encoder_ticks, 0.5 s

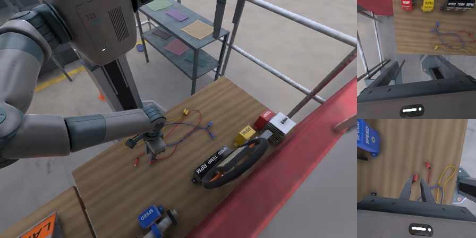R joints 100 31 -126 111 -93 71 0, 531 -217 86, -5 -21 -98, -98 21 1, 27. L joints 114 54 -87 115 -68 104 -116, 497 293 419, 0 0 -100, 0 -100 0, 128. Torso joints 728. Base. Camera 792 -298 763, -37 38 -85, 74 67 -2
3183,2402,620,3312,991,2854,2053,27,3342,2667,1063,3356,1279,3234,726,128,728,0,0,2048

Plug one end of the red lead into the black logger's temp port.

3148,2385,619,3270,989,2849,2109,24,3342,2667,1063,3356,1280,3234,727,128,728,0,0,2048
